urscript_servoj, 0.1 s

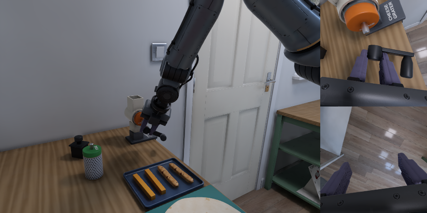R joints 134 16 -92 115 -67 41 -35, 319 38 322, -3 16 -99, 83 -55 -11, 94. L joints 9 131 -63 118 -7 -8 -88, 305 672 98, 45 31 -84, -8 -92 -38, 27. Torso joints 488. Base. Camera -435 717 420, 95 -12 -30, -12 -99 1
servoj([2.3391, 0.2745, -1.6099, 2.0084, -1.1614, 0.7178, -0.6105]) # right
rq_move(0) # right
servoj([0.1643, 2.2777, -1.1082, 2.0679, -0.1223, -0.1332, -1.5408]) # left
rq_move(182) # left
set_torso([0.488])
set_base([0.000, 0.000, 0.0000])

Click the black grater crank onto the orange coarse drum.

servoj([2.3406, 0.2747, -1.6096, 2.0069, -1.1622, 0.7196, -0.6118]) # right
servoj([0.1763, 2.2846, -1.0772, 2.1763, -0.1835, -0.4004, -1.3465]) # left
rq_move(254) # left
set_base([0.000, 0.000, 0.0001])
